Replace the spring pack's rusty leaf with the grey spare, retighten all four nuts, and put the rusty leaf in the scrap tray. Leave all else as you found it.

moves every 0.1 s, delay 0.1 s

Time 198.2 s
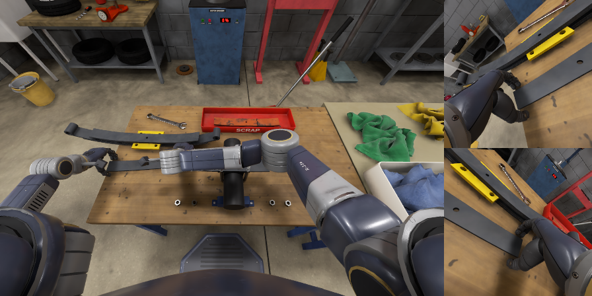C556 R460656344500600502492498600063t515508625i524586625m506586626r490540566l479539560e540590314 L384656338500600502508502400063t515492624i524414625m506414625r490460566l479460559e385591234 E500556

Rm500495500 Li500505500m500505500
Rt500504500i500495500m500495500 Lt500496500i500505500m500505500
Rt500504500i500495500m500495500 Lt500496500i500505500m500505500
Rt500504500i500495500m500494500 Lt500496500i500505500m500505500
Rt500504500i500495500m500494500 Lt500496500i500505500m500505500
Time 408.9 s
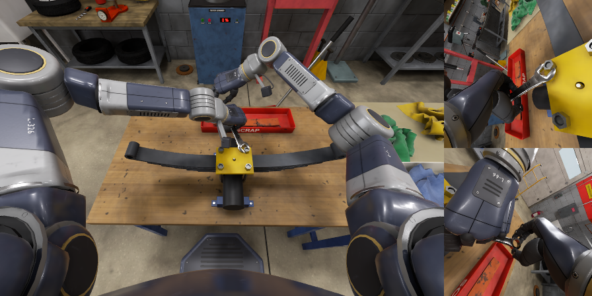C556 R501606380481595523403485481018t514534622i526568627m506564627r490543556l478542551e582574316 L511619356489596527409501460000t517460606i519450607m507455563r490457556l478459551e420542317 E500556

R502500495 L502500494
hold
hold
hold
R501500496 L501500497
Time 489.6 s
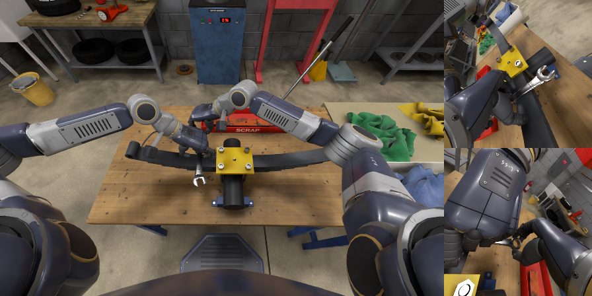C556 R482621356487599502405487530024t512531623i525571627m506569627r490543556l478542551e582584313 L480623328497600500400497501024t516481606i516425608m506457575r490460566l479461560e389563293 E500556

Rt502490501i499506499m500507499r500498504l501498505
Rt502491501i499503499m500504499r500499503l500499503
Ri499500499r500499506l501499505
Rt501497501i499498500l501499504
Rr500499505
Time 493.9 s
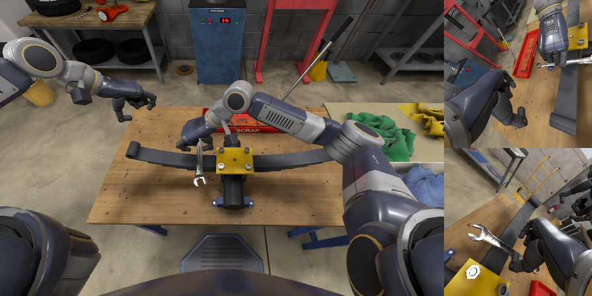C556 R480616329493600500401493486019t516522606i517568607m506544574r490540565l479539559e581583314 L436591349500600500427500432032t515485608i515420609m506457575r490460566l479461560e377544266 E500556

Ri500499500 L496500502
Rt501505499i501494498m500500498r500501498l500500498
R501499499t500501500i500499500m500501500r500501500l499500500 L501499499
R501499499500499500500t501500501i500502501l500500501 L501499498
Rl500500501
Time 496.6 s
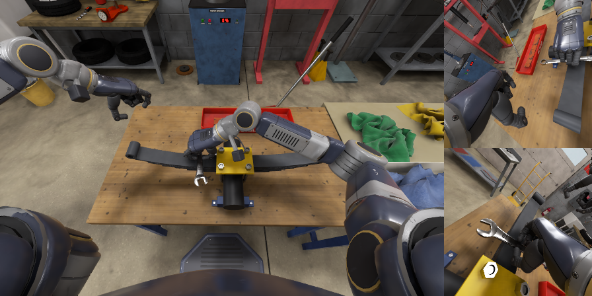C556 R482624328483599500402483493007t517531607i518561608m506544574r490541566l478539559e587592306 L435592350500600500429500430032t515485608i515420609m506457575r490460566l479461560e377544266 E500556

Rt501507496i502490495r500500497
Rm500500497l501500497
Rt501508496i502489495m500500497r500500497
Rm500500497r500500497l501500497
R501499499m500500497
R501496499i501490495m500500497r500500497l500500498
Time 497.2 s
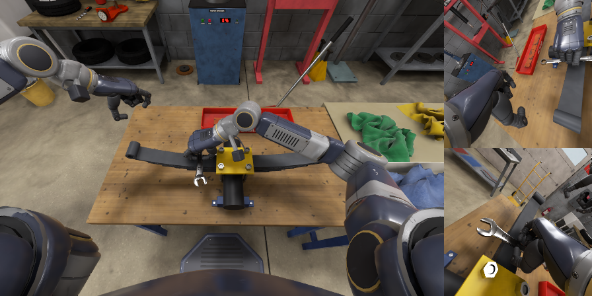C556 R482624328483599500402483493007t518531607i519561609m506544569r490540561l479539555e587592306 L435592350500600500429500430032t515485608i515420609m506457575r490460566l479461560e377544266 E500556

R503493499m500500497l500500498
R507488498500501500500
R512485498t500509495m500500497r500501497l500501498
R519484498500502500500
R526484497500504500500
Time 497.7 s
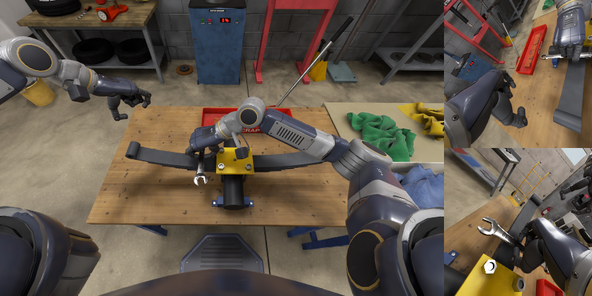C556 R486619327483599500402483494007t518531607i518560609m506544565r490541558l479540552e591590305 L435592350500600500429500430032t515485608i515420609m506457575r490460566l479461560e377544265 E500556

R532484497500505500500m500501498r499501499l500501499e525495485
R538484496500505500500e528494481
R544484496500505500500e529496475
R548484496500506499500t499509495r500502499l500501499e531497469
R550485496500507499500e529497466
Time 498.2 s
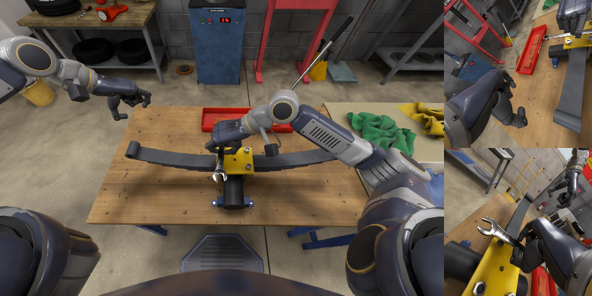C556 R506610326483599502401483503007t518531607i518560609m506545563r490542556l478541551e607588292 L435591350500600500429500430032t515485608i515420609m506457575r490460566l479461560e377544265 E500556

R551485495500507499500e526498463
R552485495500507499500e524498461
R553486496499508499500e520498461
R553487496499508499500e517498461
R552488496500507499500e513497463
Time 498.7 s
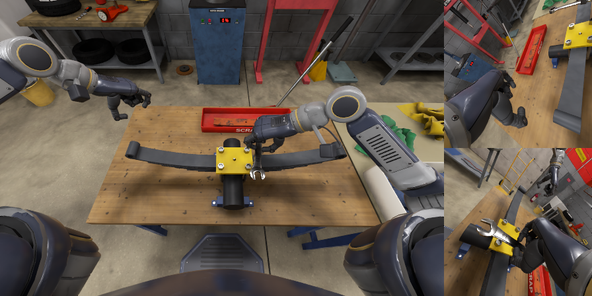C556 R534603324485599504403485518007t518531607i518560609m506545563r490543556l478542550e619587270 L435591350500600500429500430032t515485608i515420609m506457575r490460566l479461560e377544266 E500556

R553489496500508499500e510497464
R553489497499509500500e507497466
R553491496499509500500e505497469
R554494496499509499500e503497471
R554496496500510499500e501498473
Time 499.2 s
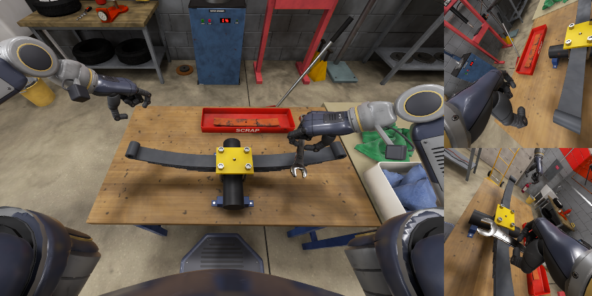C556 R563597322486599506407485534007t518531607i518560609m506545563r490543556l478542550e623587250 L435591350500600500429500430032t515485608i515420609m506457575r490460566l479461560e377544266 E500556

R553499497500511499500e500498475
R553503497499512499500e499499478
R552506497499513499500e498499480
R549513498499515499500e495504481
R545521500499516498500e493508483
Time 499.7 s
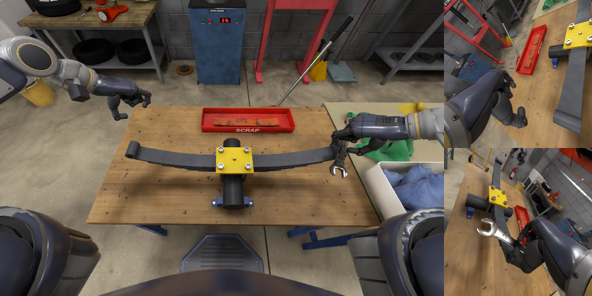C556 R593599321489599508417486554007t517531607i518560609m506545563r490543556l478542550e621587237 L435591350500600500429500430032t515485608i515420609m506457575r490460566l479461560e377544266 E500556

R537528502499517498500e491513485
R528533504500518499500e488517486
R518537505500519499500e485520487
R511539506499519498500e483521489
R506538506499519499500e482521491
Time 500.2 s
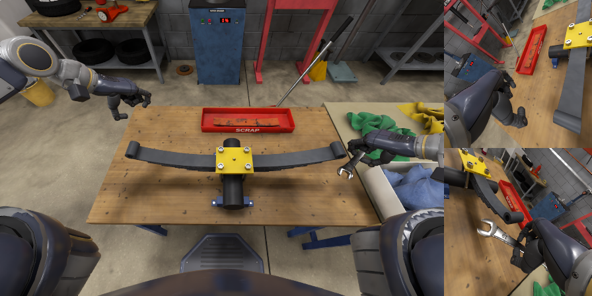C556 R610618324493599509441489580007t517531607i518560609m506545563r490543556l478542550e614597230 L435591350500600500429500430032t515485608i515420609m506457575r490460566l479461560e376544266 E500556

R504535505500519499500e476528495
R501533503500518499500e461544505
R499531501499518499500e449551514
R497528500499518499500e443547519
R496526499499518499500e442538519
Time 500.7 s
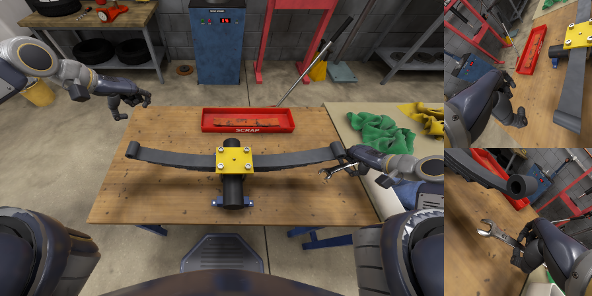C556 R611637326497600509472491596007t517531607i518560609m506545563r490543556l478542550e591620233 L435591350500600500429500430032t515485608i515420609m506457575r490460566l479461560e376544266 E500556

R495524498499517499500e445528518
R495523498499515500500e450520516
R495523498499513500500e455514515
R496523498499511499500e459509514
R497521499499508499500e467505512
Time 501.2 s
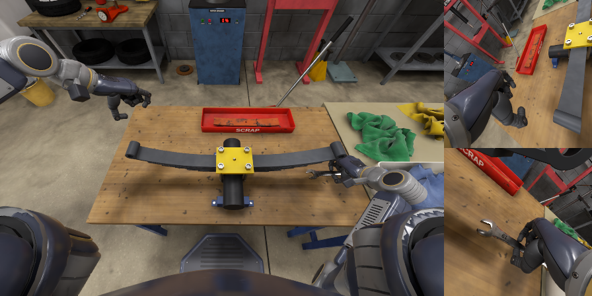C556 R609651326500600508501492600007t517531607i518561609m506545563r490543556l478542550e563630242 L435591350500600500429500430032t515485608i515420609m506457575r490460566l479461560e377544266 E500556

R498519499499506500500e476502509
R499515499e485501505
R500509499500501500500
R500504499
hold
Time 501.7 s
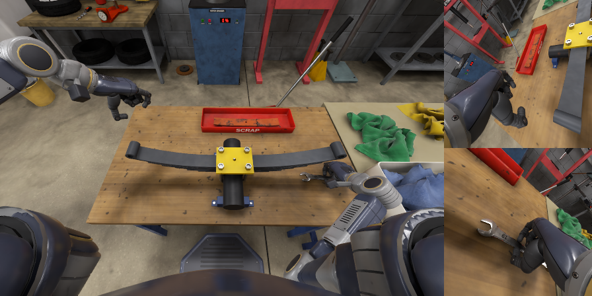C556 R608660325500600507509493599007t517531607i518561609m506545563r490543556l478542550e555631245 L435592350500600500429500430032t515485608i515420609m506457575r490460566l479461560e377544266 E500556

hold
R501501499t500505498i501495498
Rt501500500i500499500
Rt500498500i500502500
Rt500497500i500503500
Rt499495501i499505500
Rt499493500i499509500m500499503r500499502l500499501
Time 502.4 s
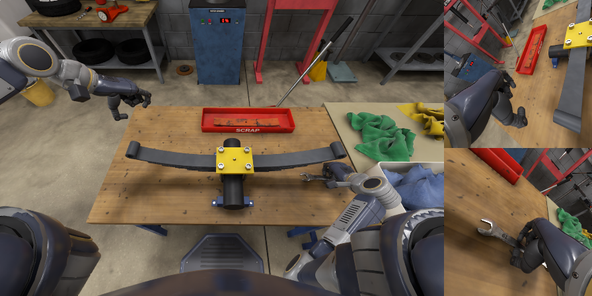C556 R608660325501600507509493599012t517528607i518564609m506545563r490543556l478542550e555631245 L435592350500600500429500430032t515485608i515420609m506457575r490460566l479461560e377544266 E500556

R500499499t498488501i498515499m500499507r500496504l501498505
Rt498491500m500499509r500499505l500499504
Rt498494500r500499503l501498504
Rt500498499i500502499m500500505r500501504l501499504
Rl501499504
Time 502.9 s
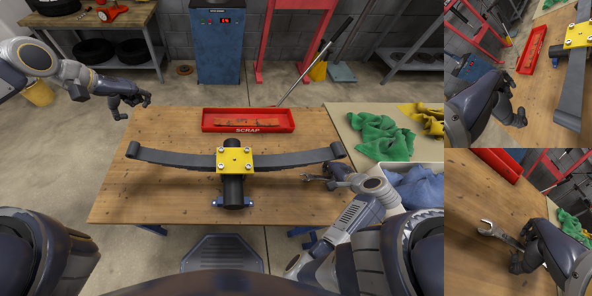C556 R608660325501600507509493599030t515516608i516578608m506543572r490541561l479539556e555631245 L435591350500600500429500430032t515485608i515420609m506457575r490460566l479461560e377544266 E500556

Rm500500502r500501503l500500504
Rr500500502l500500502
hold
Rr500499501
R500499499r500499501
hold
Rr500499501
R501496499e499501503
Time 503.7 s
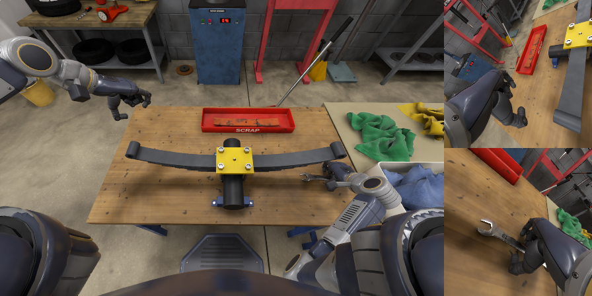C556 R608660325501600507509493599030t516516607i516578607m506543574r490540566l479539559e555631245 L435591350500600500429500430032t515485608i515420609m506457575r490460566l479461560e377544266 E500556

R501489500e502500504
R499480505500497500500e516499502
R502470511499493500500e534498502
R502467513499489500500e546495504
R502468513499486500500
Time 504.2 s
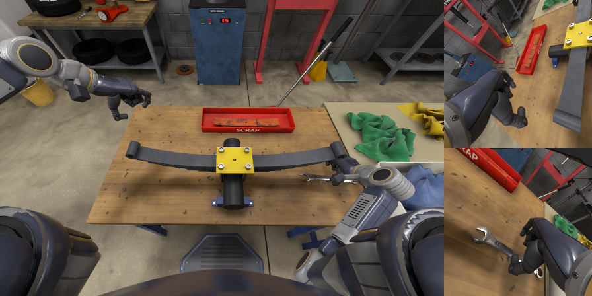C556 R609647330501600506499494600030t516516607i516578607m506543574r490540566l479539559e568630247 L435591350500600500429500430032t515485608i515420609m506457575r490460566l479461560e377544266 E500556

R503470508498484500500
R502470503498483500500
R502470498499484500500
R502471495499484500500e535483503
R502471491499484500500e534481502
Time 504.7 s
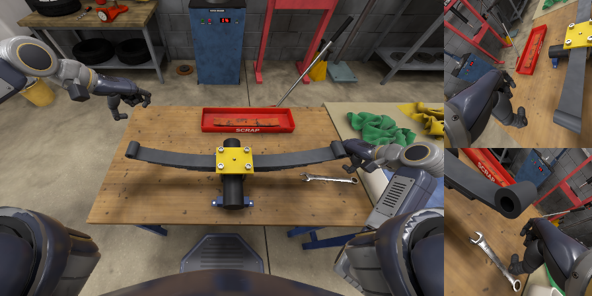C556 R610631331500600503468497595030t516516607i516578607m506543574r490540566l479539559e590622250 L435591350500600500429500430032t515485608i515420609m506457575r490460566l479461560e377544266 E500556

R502471487499484500500
R502472486499485500500
R502474487498486500500
R501481490499490500500
R500491494500495500500e509492498
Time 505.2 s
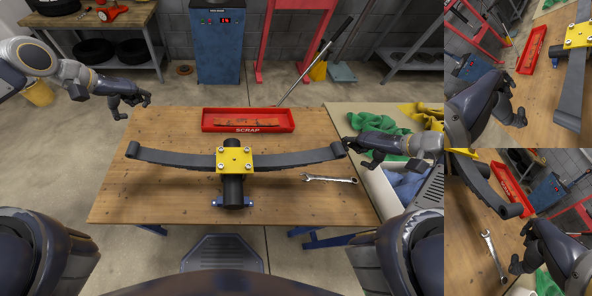C556 R610617325500600500444500583030t516516607i516578607m506543574r490540566l479539559e602614252 L435591350500600500429500430032t515485608i515420609m506457575r490460566l479461560e377544266 E500556

Re506495496
hold
hold
hold
R505483505e514486505
R511466510e530469506
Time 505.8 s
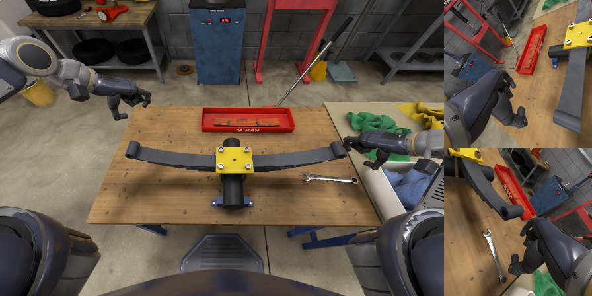C556 R611615325500600500443500582030t516516607i516578607m506543574r490540566l479539559e606610252 L435591350500600500429500430032t515485608i515420609m506457575r490460566l479461560e377544266 E500556

R514457512e537457505
R514455513e534453506
R513457512e527455508
R511464510500500500500e518465511
R506478506e509480509
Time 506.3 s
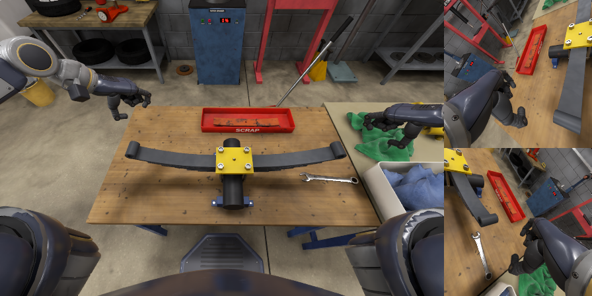C556 R618592332500600500443500582030t516516607i516578607m506543574r490540566l479539559e622587255 L435591350500600500429500430032t515485608i515420609m506457575r490460566l479461560e376544266 E500556

R502491502
hold
hold
hold
R500500499
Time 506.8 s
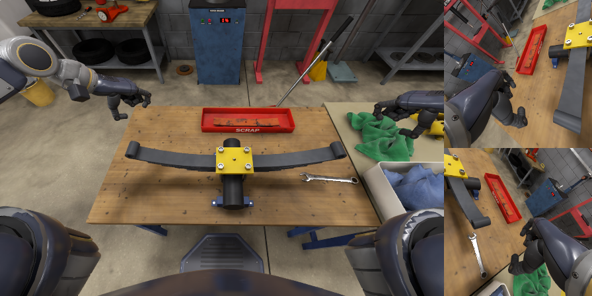C556 R619589333500600500443500582030t516516607i516578607m506543574r490540566l479539559e623585256 L435591350500600500429500430032t515485608i515420609m506457575r490460566l479461560e376544266 E500556

hold
hold
R500500499
hold
hold
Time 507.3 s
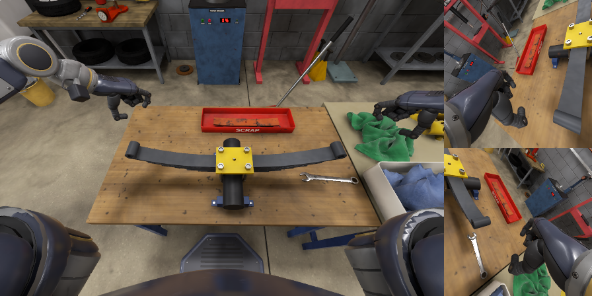C556 R619589333500600500443500582030t516516607i516578607m506543574r490540566l479539559e623586256 L435591350500600500429500430032t515485608i515420609m506457575r490460566l479461560e377544266 E500556

hold
hold
hold
hold
hold
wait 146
done
